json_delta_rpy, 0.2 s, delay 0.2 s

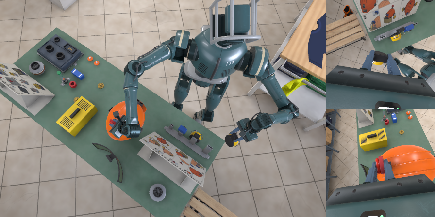R 528 -469 330, -27 -64 -72, -92 38 0, 19. L 452 181 341, 18 -30 -94, -86 -52 0, 35. Base. Camera 836 -188 1466, -37 -3 -93, -22 97 5

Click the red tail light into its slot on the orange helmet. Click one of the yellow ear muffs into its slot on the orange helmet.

{"right": {"position": {"x": 0.1, "y": -0.3, "z": 8.5}, "grip": 0.00}, "left": {"grip": 0.00}}
